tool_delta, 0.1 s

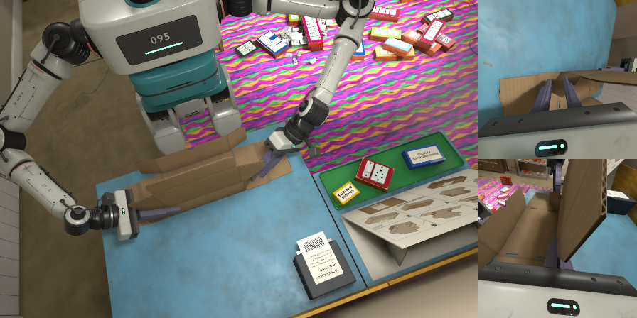R -266 862 277, 81 53 27, 31 1 -95, 3. L -17 869 383, -59 74 -33, -61 -67 -41, 29. Base. Camera 917, -8 89 45, 100 9 0

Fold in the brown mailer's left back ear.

R498503500498499501501 L467521520499508507493 B500500500
